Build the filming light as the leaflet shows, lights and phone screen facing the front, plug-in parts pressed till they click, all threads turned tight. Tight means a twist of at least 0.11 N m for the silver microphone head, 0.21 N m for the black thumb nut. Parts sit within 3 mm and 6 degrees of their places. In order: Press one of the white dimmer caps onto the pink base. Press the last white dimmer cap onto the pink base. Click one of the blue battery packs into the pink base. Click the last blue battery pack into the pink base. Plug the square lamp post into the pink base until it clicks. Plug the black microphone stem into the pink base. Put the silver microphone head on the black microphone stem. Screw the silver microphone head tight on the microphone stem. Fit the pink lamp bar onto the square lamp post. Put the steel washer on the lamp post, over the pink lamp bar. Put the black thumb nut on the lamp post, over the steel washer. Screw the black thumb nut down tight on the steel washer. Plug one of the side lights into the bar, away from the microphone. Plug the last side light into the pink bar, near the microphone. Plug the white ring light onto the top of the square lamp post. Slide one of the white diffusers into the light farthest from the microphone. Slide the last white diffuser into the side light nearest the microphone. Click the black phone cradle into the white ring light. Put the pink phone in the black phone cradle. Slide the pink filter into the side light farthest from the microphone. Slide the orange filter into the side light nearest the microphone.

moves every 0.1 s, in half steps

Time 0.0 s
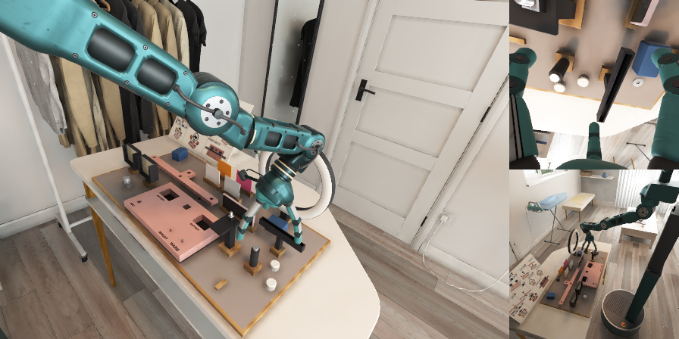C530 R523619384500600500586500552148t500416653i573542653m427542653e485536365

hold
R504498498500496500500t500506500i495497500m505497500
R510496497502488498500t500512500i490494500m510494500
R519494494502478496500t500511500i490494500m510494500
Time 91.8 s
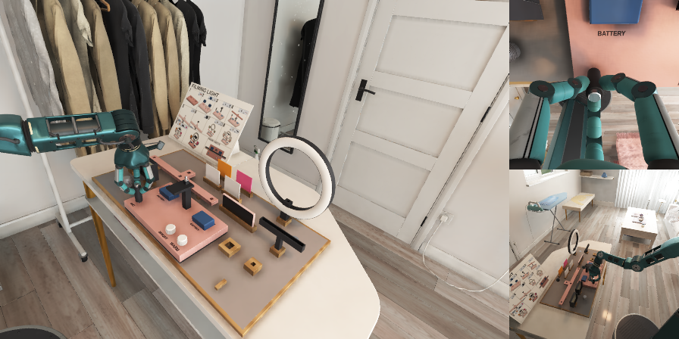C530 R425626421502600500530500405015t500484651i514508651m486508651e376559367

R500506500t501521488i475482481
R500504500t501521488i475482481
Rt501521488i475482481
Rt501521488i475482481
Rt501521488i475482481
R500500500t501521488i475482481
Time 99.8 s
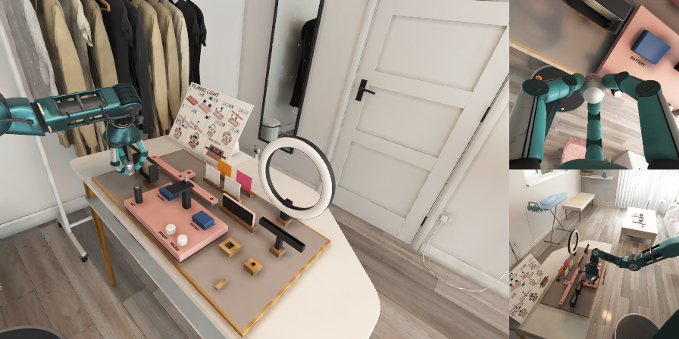C530 R417613431504600504576500435027t500478652i517510652m481511652e378554374

R537492455502464498500
R532508457502466500500
R525518466502474500500
R516518477502484500500t500511496i487493494m515492493
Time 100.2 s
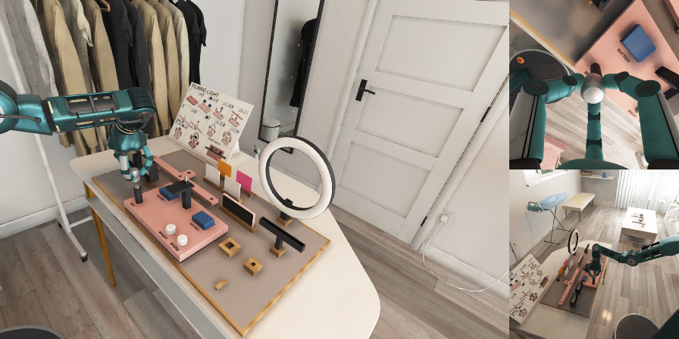C530 R424614422502600508590501456027t500478652i517510652m481511652e385550372

R507512489502492500500t500508497i491495496m511494495
hold
R500500500m512494495
Rm512494495
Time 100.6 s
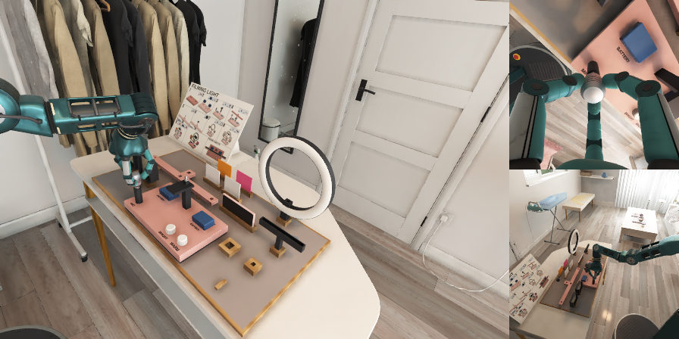C530 R425615421502600509591502459027t500478652i518510652m481511652e386549372

hold
R502502500498500500500
R502506502498500502500
R500508502
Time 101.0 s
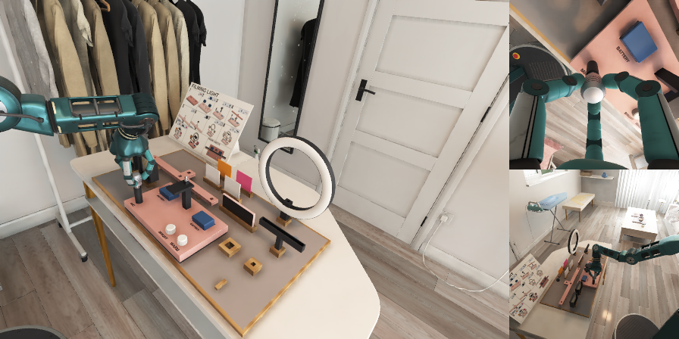C530 R425616421502600508591502459027t500478652i518510652m481511652e387548373

R500508502498500502500
R500508500m512494495
R502506500m512495495
R500508500m512495495
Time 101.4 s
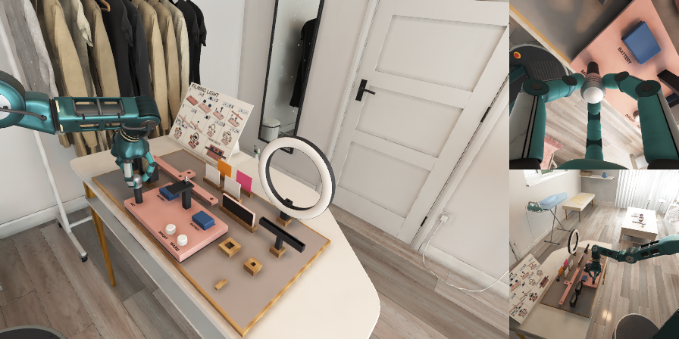C530 R425618421501600507591502459027t500478652i518510652m481511652e388547373

R500506500m512495495
R500504500m512495495
Rm512495495
Rt500509496i490495495m513494494
Ri491495496m512495495
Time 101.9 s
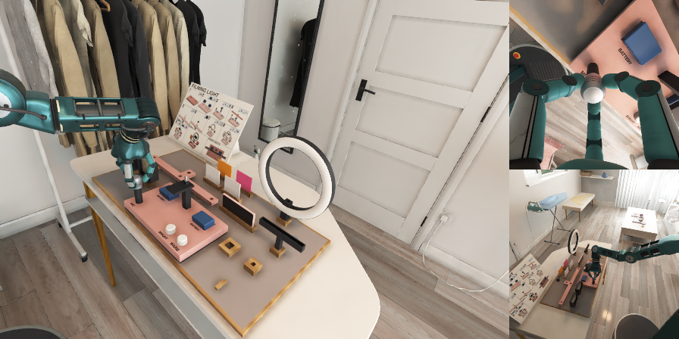C530 R425619421501600507591502459027t500478652i518510652m481511652e388546374

R500502498500508500500t500511496i488494495m514493493
R500502498500546500500m515493493
R500502498500588500500t500512495i486492493m517492492
R500502498500608500500t500514494i484491492m518491491
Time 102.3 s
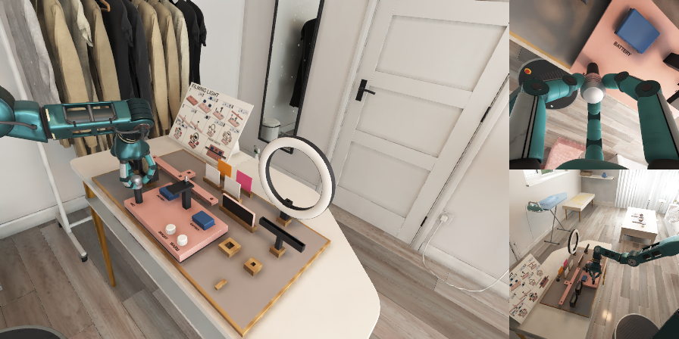C530 R425619421503600506572502431027t500478652i517510652m481511652e382554369

R500502498500612500500t500515493i484491491m519491490
R498502498500612500500m519491490
R498502500500612498500m519491490
R498502500500610498500m519491490
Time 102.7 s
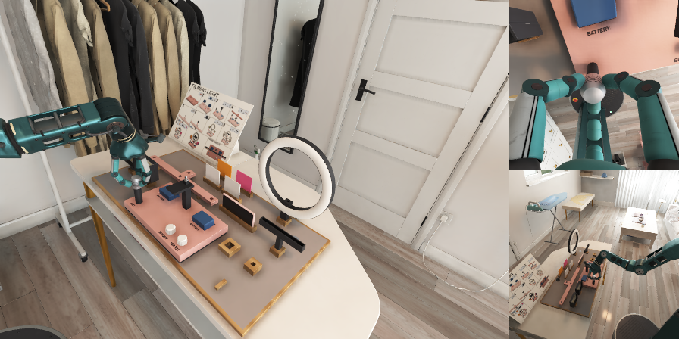C530 R425619421506600501497501400026t500478652i517510651m481511652e369564363

R498502500502602498500t500512495i487493494m516493492
R500500500502566498500t500504499i495497498m506497498
Rt500499500i501500500m499500500
Rt500499500
